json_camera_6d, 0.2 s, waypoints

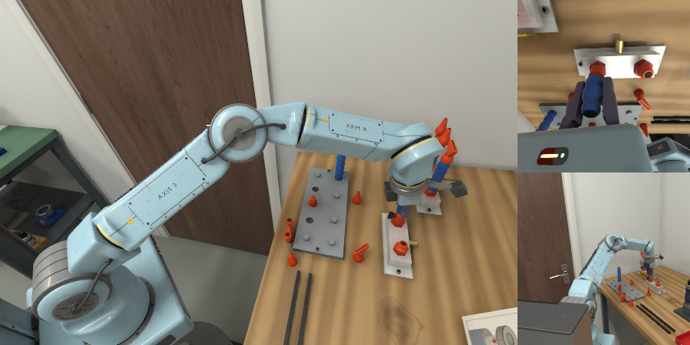R 345 92 622, 29 71 64, -11 69 -72, 25. Camera 633, -12 -72 -69
{"arm": {"position": [0.345, 0.092, 0.622], "rotation": [0.951, -0.136, -0.278, -0.111, 0.689, -0.717], "gripper": 0.025}}

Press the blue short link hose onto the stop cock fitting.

{"arm": {"position": [0.344, 0.090, 0.624], "rotation": [0.953, -0.139, -0.271, -0.101, 0.695, -0.712], "gripper": 0.000}}
